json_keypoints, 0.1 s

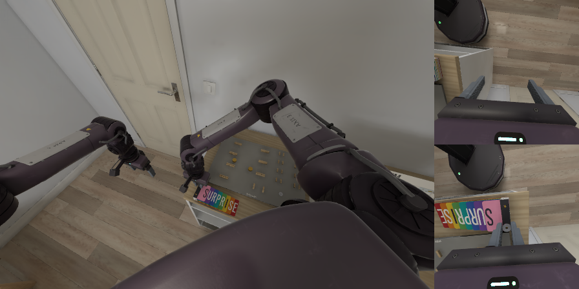R 418 -78 78, 0 0 -100, 73 68 0, 18. L 573 139 134, 0 0 -100, 71 70 0, 96. Base. Head -26 52. Camera 126 -32 753, 56 -27 -79, -44 -90 0
{"right": {"points": [418.7, -78.1, 197.6, 404.5, -91.2, 77.6, 432.5, -65.3, 77.5]}, "left": {"points": [572.6, 138.9, 254.4, 614.0, 179.2, 134.4, 531.7, 98.1, 134.4]}, "base": [0.0, 0.0, 0.000], "head": [-0.450, 0.899]}

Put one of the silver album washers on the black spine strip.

{"right": {"points": [421.5, -81.5, 194.4, 408.2, -93.8, 74.5, 434.5, -69.5, 74.4]}, "left": {"points": [572.8, 138.6, 254.3, 614.2, 178.8, 134.3, 531.9, 97.8, 134.3]}}
